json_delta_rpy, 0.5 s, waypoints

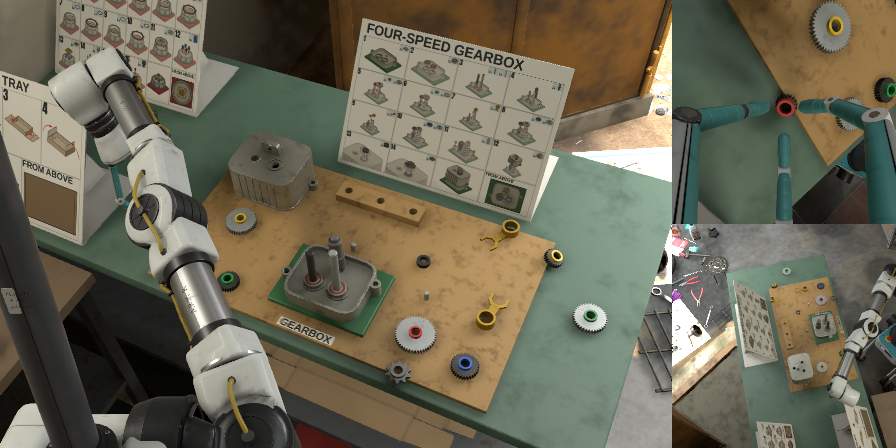R 696 60 48, -19 -39 -90, -98 -3 22, 38, tips 0 -25 200, 22 13 199, -22 13 199. Base. Camera -278 -378 1157, 64 7 -77, 3 -100 -7

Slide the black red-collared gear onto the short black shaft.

{"arm": {"position": {"x": -8.9, "y": -16.3, "z": -30.8}, "rotation": {"roll": -3.9, "pitch": 2.4, "yaw": 2.0}, "thumb": {"thumb_x": 0.0, "thumb_y": 0.6, "thumb_z": -0.7}, "index": {"index_x": 0.3, "index_y": 0.5, "index_z": 0.1}, "middle": {"middle_x": -0.1, "middle_y": 0.0, "middle_z": -0.1}}}
